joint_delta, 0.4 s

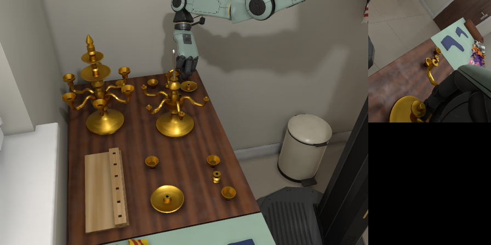R joints 33 47 33 29 -103 -150, 614 -238 189, 23 6 -97, -38 92 -4, 6, tips 19 43 148, 31 68 150, 8 69 150, -13 52 67. Torso joints 832. Base. Camera 553 948 1009, 4 -74 -68, -100 -5 0

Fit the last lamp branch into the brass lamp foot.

R441472551390434452494t504524491i498487495m499489494r500500500
